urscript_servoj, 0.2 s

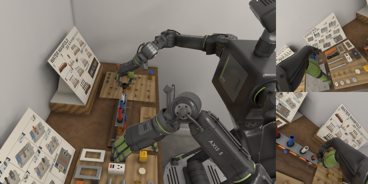R joints 73 42 -70 108 45 -88 67, 537 -169 1002, 1 -1 -100, 99 -13 1, 20, tips 14 29 124, 23 63 125, 6 64 125, -10 43 56, -22 42 50. L joints 74 59 -50 107 64 -90 39, 519 299 1113, 0 0 -100, -100 0 0, 96, tips 15 12 123, 21 -106 124, 4 -106 125, -13 -107 122, -28 -104 102. Torso joints 451. Base. Camera 584 650 1635, -11 -76 -64, -99 8 8
servoj([1.2733, 0.7322, -1.2275, 1.8875, 0.7873, -1.5324, 1.1719]) # right
rq_move(202) # right
set_thumb([0.014, 0.029, 0.124]) # right
set_index([0.023, 0.063, 0.125]) # right
set_middle([0.006, 0.064, 0.125]) # right
set_ring([-0.010, 0.043, 0.056]) # right
set_little([-0.022, 0.042, 0.050]) # right
servoj([1.2943, 1.0252, -0.8668, 1.8647, 1.1219, -1.5679, 0.6762]) # left
rq_move(0) # left
set_thumb([0.015, 0.012, 0.123]) # left
set_index([0.021, -0.106, 0.124]) # left
set_middle([0.004, -0.106, 0.125]) # left
set_ring([-0.013, -0.107, 0.122]) # left
set_little([-0.028, -0.104, 0.102]) # left
set_torso([0.451])
set_base([0.000, 0.000, 0.0000])

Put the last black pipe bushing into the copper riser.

servoj([1.2587, 0.7360, -1.2341, 1.8951, 0.7627, -1.5191, 1.1827]) # right
rq_move(240) # right
set_thumb([0.015, 0.042, 0.120]) # right
set_index([0.023, 0.058, 0.123]) # right
set_middle([0.006, 0.057, 0.123]) # right
set_ring([-0.010, 0.044, 0.056]) # right
set_base([0.000, 0.000, 0.0001])
